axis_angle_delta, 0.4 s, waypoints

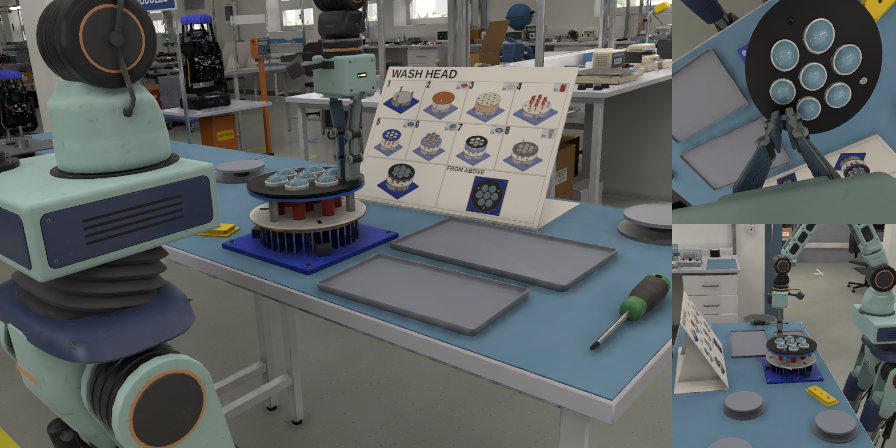R 435 2 135, 0 0 -100, 19 98 0, 9. Base. Camera -334 -738 371, 67 68 -30, 70 -71 -6

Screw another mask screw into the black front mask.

position: 0.1 0.1 -0.1; rotation: 0.00 0.00 -1.00 6.5; gripper: 0.0
base: 0.0 0.0 0.0
